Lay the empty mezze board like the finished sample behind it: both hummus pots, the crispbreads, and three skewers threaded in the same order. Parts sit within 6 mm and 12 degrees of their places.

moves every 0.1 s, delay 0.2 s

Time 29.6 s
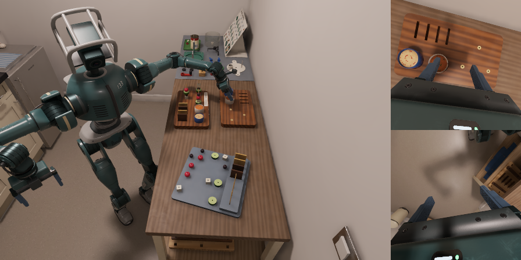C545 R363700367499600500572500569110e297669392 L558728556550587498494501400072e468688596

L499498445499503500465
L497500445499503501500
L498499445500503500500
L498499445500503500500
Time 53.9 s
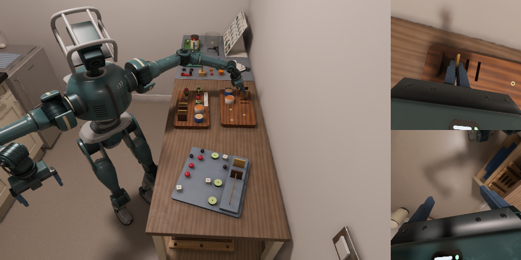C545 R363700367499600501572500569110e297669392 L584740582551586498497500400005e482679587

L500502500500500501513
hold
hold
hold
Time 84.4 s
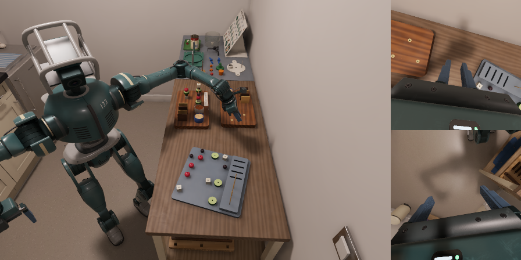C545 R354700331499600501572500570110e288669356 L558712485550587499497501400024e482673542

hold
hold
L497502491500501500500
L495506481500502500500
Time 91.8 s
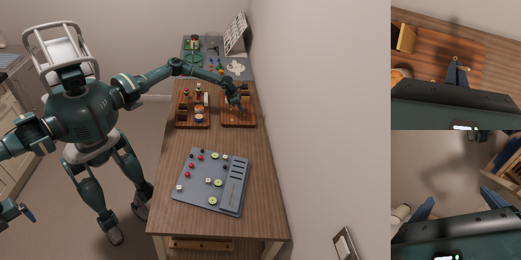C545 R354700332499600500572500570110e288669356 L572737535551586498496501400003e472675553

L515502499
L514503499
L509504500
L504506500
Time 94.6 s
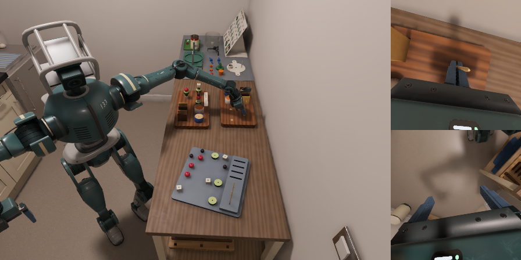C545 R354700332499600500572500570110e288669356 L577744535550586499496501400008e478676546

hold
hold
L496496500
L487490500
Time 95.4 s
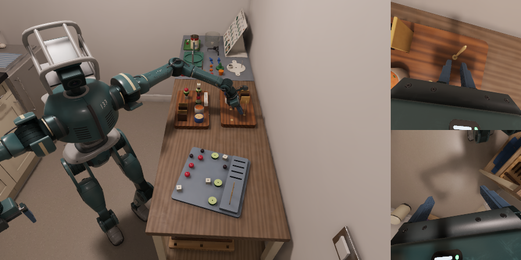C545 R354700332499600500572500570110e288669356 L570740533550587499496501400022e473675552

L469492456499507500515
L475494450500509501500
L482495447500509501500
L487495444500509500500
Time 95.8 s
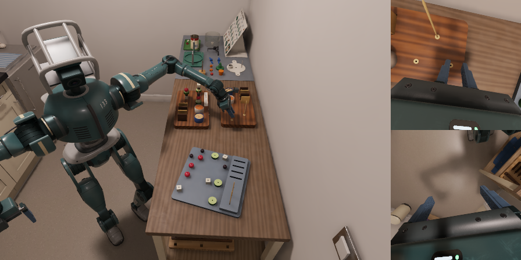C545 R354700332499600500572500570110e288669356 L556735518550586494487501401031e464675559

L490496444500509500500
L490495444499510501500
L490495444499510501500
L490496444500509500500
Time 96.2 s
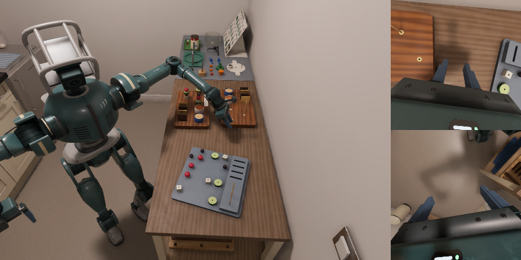C545 R354700332499600500572500570110e288669356 L550733494549586488473501404037e470674554

L490497444500509500500
L489500444500510500500
L488505447500509500500
L487513450500508500500
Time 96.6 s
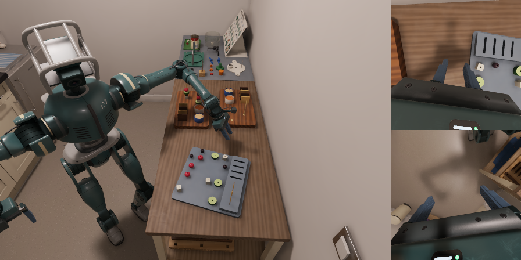C545 R354700332499600500572500570110e288669356 L546732469546587481460501408037e480675545

L490519462499506500500e516501476
L494521479e510500484
L497516493
L499508499
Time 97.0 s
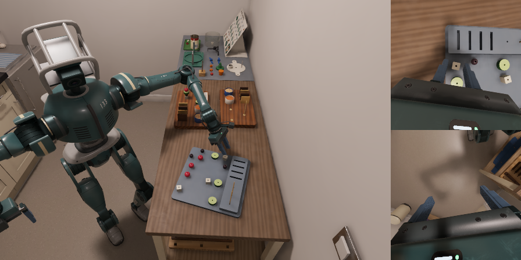C545 R354700332499600500572500570110e288669356 L541738450544587476451501413037e488676533

hold
L500500500
hold
L500503500
L501508500500501500500
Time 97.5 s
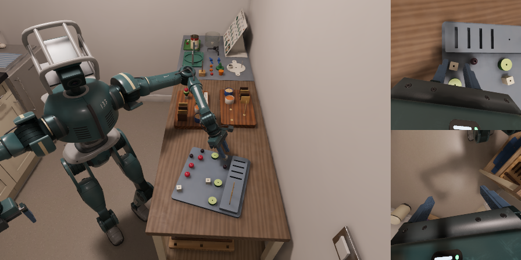C545 R354700332499600500572500570110e288669356 L540741449544586475451500413037e489676531

L501513500500501500497
L500515500
L500514500
L500512500500500500497
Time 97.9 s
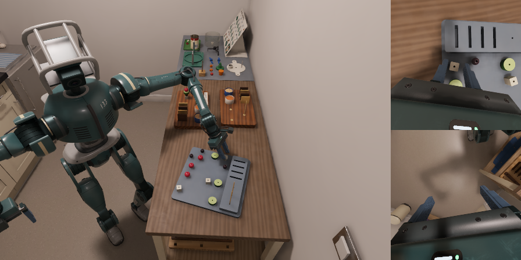C545 R354700332499600500572500570110e288669356 L541744449544586475450500413035e490677530

L500509501
hold
hold
L500500499500500500497
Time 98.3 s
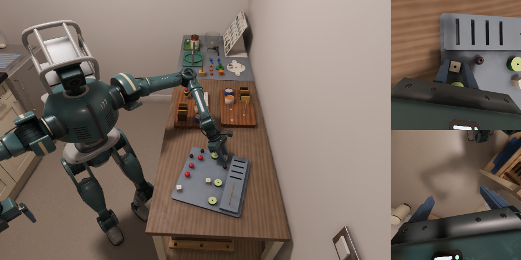C545 R354700332499600500572500570110e288669356 L541749449544586475450500414031e490678529

hold
L500500500500500500497
hold
L500500500500500500497
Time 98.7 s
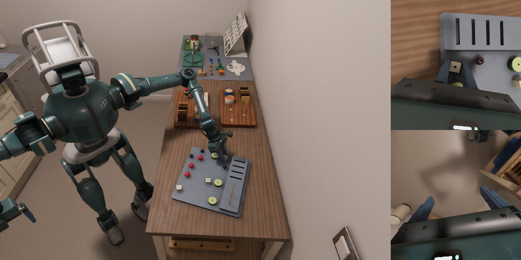C545 R354700332499600500572500570110e288669356 L541750449544586475450500414028e490678529

hold
L500500500500500500497
hold
hold
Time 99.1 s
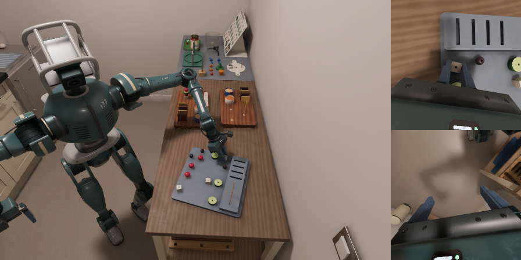C545 R354700332499600500572500570110e288669356 L541750449544586475450500413022e490678529

hold
L500490501
L500479502
L503472510500498500500
L506470520500497500500
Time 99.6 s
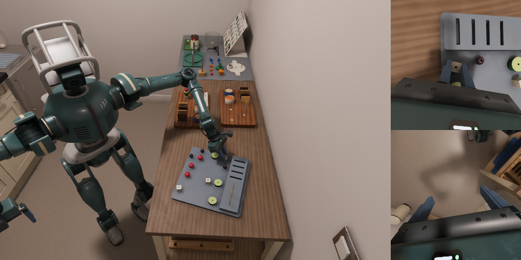C545 R354700332499600500572500570110e288669356 L541748449544586475450500414020e490677530

L510472532500495500500
L513476542500493500500
L514481547501492500500
L514485549501492500500
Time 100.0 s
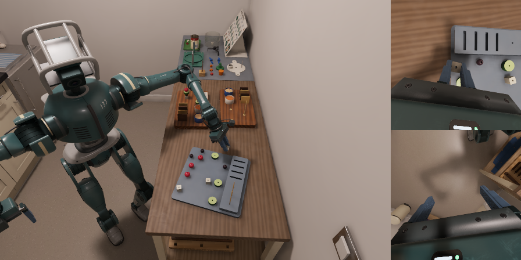C545 R354700332499600501572500570110e288669356 L543736458545586477454500411020e486675537

L515487549500492500500
L515488550500491500500
L515487550500491500500
L515488550500492500500e484502515
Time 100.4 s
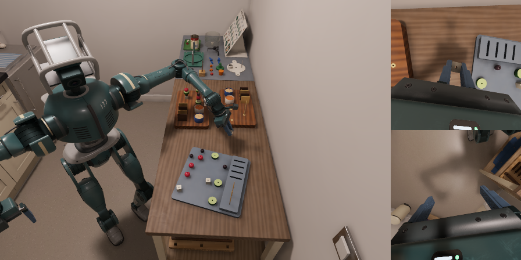C545 R354700332499600501572500570110e288669356 L549729479547587483465501406020e477674547

L515488551500492500500e485503512
L515488550500492500500e487502509
L515487550500492500500e489502507
L515488549501492500500e492502506
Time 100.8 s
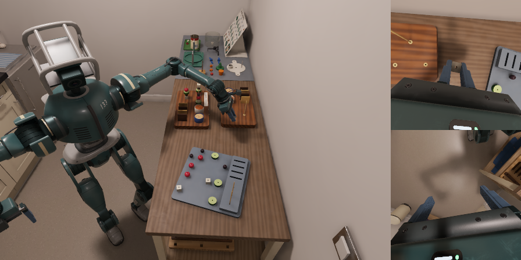C545 R354700332499600501572500570110e288670356 L556723501549587489477500403020e470675554

L515489550501491500500e494501504
L515490546500491500500e498501501
L517492537500493499500
L518496525501496499500
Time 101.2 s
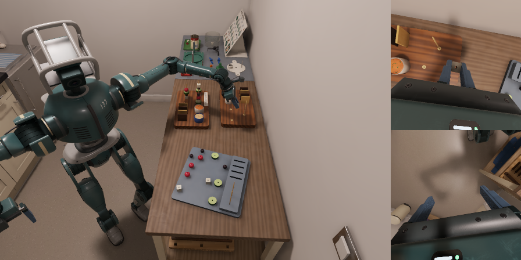C545 R354700332499600500572500570110e288669356 L562718523550587495489500401020e467676557

L515499513
L511500503
L506500500
hold
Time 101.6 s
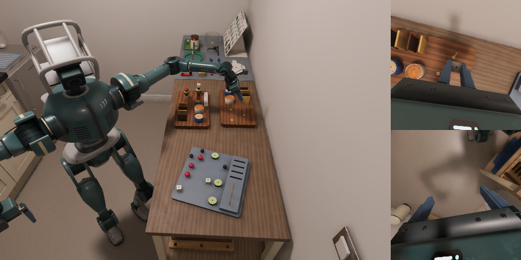C545 R354700332499600500572500570110e288669356 L569716535550587499496501400020e469675555

hold
hold
L505500499
L512501499
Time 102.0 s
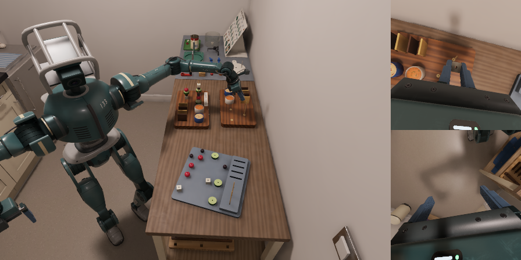C545 R354700332499600500572500570110e288669356 L570716535550586499496501400020e470675554

L515501498
L514501499
L509503499
L504505500
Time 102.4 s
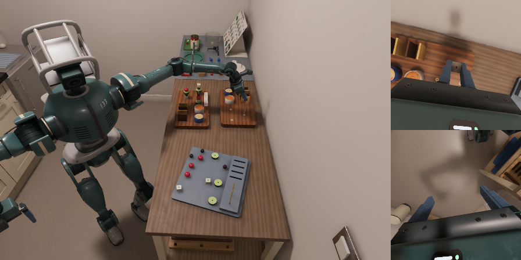C545 R354700332499600500572500570110e288669356 L575716534550586499496501400020e474674551

L501505500
L500505500
hold
hold
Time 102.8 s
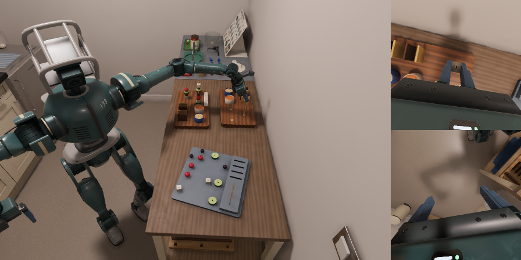C545 R354700332499600500572500570110e288669356 L577718534550586499496501400020e476674549

hold
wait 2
L500509501
L500518501
L501526501
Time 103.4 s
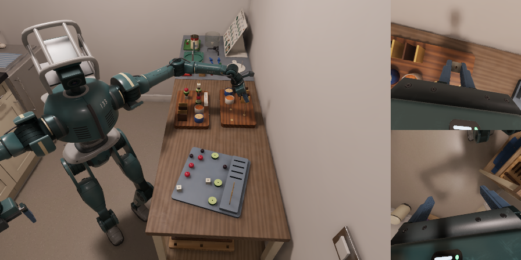C545 R354700332499600500572500570110e288669356 L577719534550586499496501400020e476674549

L501531500
L501533499
L500533500
L500531501
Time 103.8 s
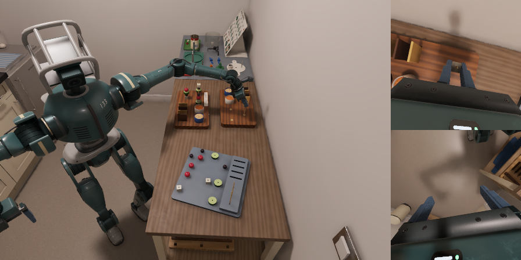C545 R354700332499600500572500570110e288669356 L577729535550586499496501400020e476674549

L501528501
L501520500
L500511500
L499504500
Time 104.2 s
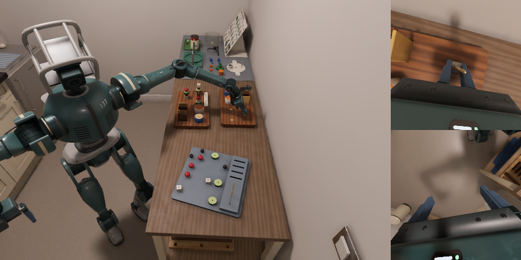C545 R354700332499600500572500570110e288669356 L578743535551586499496501400020e478675546

hold
hold
hold
L500501500499500501512
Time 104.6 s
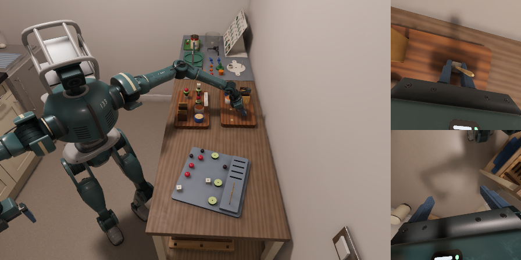C545 R354700332499600500572500570110e288669356 L578745535551586499496501400020e479675546

hold
L500500500500500500500
hold
L497496500
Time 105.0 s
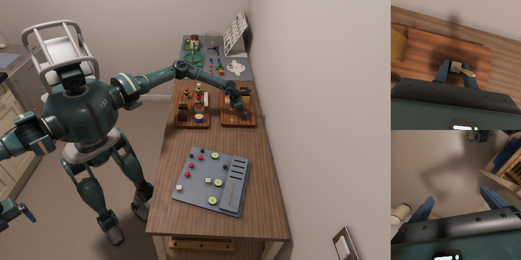C545 R354700332499600500572500570110e288669356 L578746535550587498496500400032e479675545

L490490500
L482484499
L477480497e477499520
L474482489e478500518
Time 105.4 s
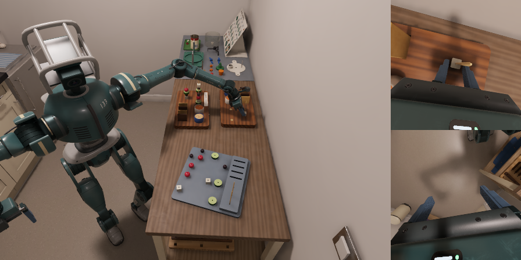C545 R354700332499600500572500570110e288669356 L575743535550586499496501400032e477675548

L474488478500501500500e483500513
L473493467500502500503e486500509
L470496461500502500500
L468498459500502501500
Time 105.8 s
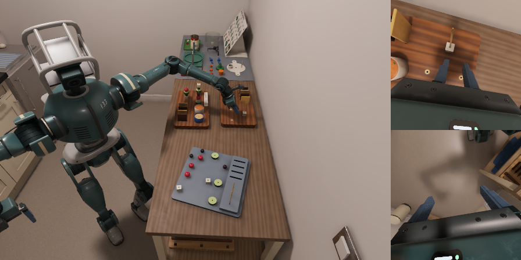C545 R354700332499600500572500570110e288669356 L564736528551586498495501400033e468674556

L467500459500502501500
L468501458499503500500
L468501458
L467501458500502501500e506502496
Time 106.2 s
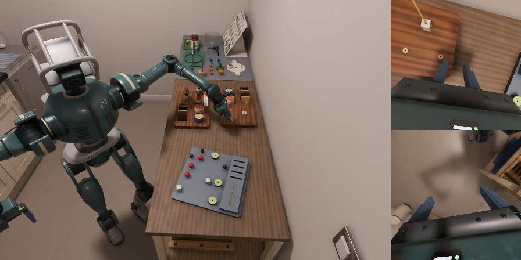C545 R354700332499600500572500570110e288669356 L551735512550586497492501400035e465674558

L467501458500503501500e510503494
L468501458e513502491
L468501459500502500500e515500488
L467502459500502500500e518501485
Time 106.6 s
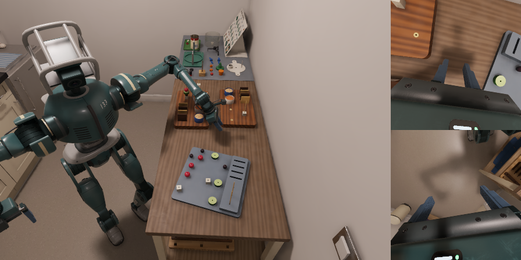C545 R354700332499600501572500570110e288669356 L537736494550586495489501401035e467674557

L467502459500502500500
L469503460500503501500
L470504460500503501500
L475507467
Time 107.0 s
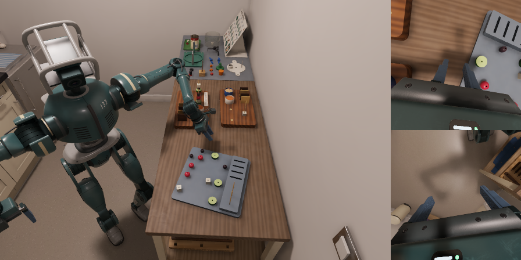C545 R354700332499600500572500570110e288669356 L521736473550586493485501401035e475675550

L483512479499501500500
L492512490
L497506497
hold
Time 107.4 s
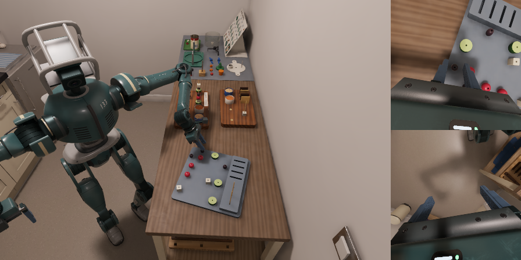C545 R354700332499600501572500570110e288669356 L512740461550586492483500401035e484676540

hold
L500506501
L500512501500500500497
L500514501
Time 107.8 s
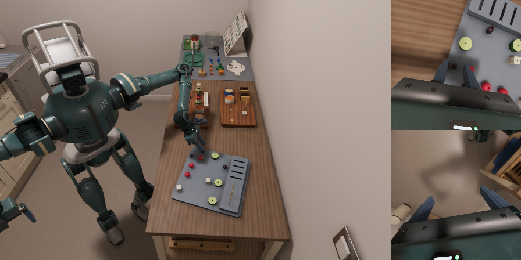C545 R354700332499600500572500570110e288669356 L512741461550586491483500401035e484677539

L500514500
L500513500500500500497
L500511500e504498496
L500507500e502498497
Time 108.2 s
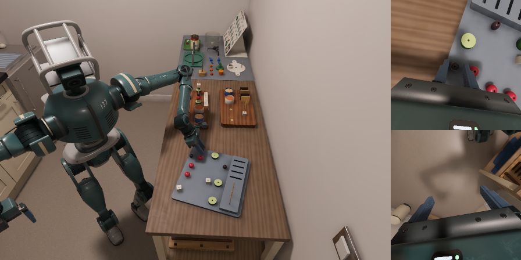C545 R354700332499600500572500570110e288669356 L512747461550586491483500401029e485678538

hold
hold
L500499501500500500497
hold
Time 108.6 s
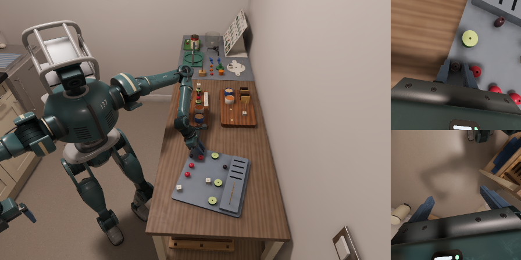C545 R354700332499600501572500570110e288669356 L512750461550586491483500401029e486678537

L500500500500500500497
hold
L500500500501500500497
L500500500
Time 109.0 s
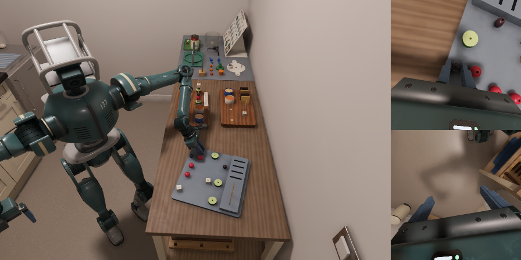C545 R354700332499600500572500570110e288669356 L512750461550586491483500401023e485678537

L500500500500500500497
L500500500
hold
hold
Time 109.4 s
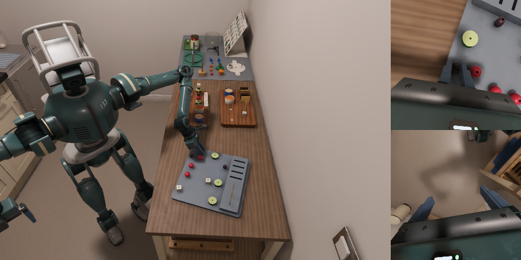C545 R354700332499600500572500570110e288669356 L512750461550586492483501401019e486678537

L500490500500500500497
L502478502
L507471510
L513470519500499500500
L522473529500498500500
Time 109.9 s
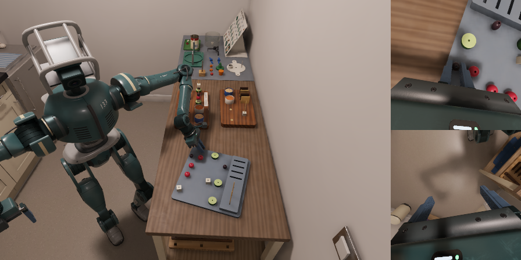C545 R354700332499600500572500570110e288669356 L512745462550586492483500401018e485677538

L528477536500498500500
L530481541500498500500
L531484542500498500500
L532487542500498500500
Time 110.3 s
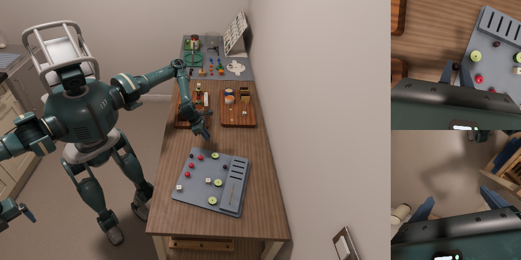C545 R354700332499600501572500570110e288669356 L520733473550587493485500401018e475675550

L532488543500498500500
L531488543500497500500e485501510
L532488543501497499500e488504506
L532488542501498499500
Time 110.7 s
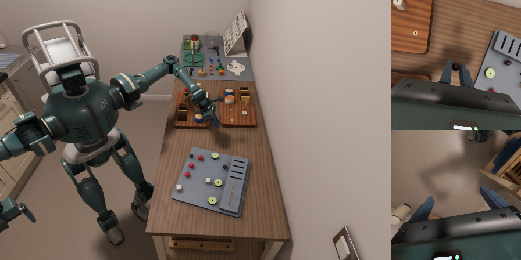C545 R354700332499600501572500570110e288669356 L534727492549587494488500401018e465674558

L532488543500498500500
L532488543500498500500
L531488542500498500500
L531488542500497500500
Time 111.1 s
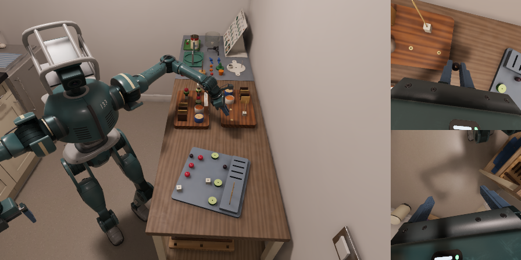C545 R354700332499600500572500570110e288669356 L548722511550587496492500400018e462675560

L531489540501497499500
L529492530
L526496520
L519499510500499500500
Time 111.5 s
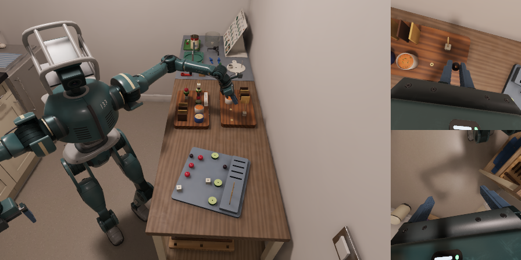C545 R354700332499600500572500570110e288669356 L560717527550587497495500400018e465674558

L512501503
L506501500
hold
hold
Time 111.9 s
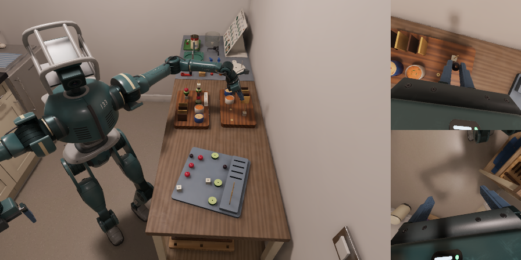C545 R354700332499600500572500570110e288669356 L570716535550587498496500400018e470674554

hold
L508500499
L515500498
L516502497
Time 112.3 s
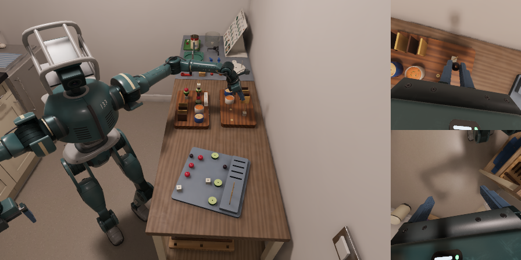C545 R354700332499600500572500570110e288669356 L571716535550587499496500400018e471674554

L511504499
L505506500
L501506500
L500504500
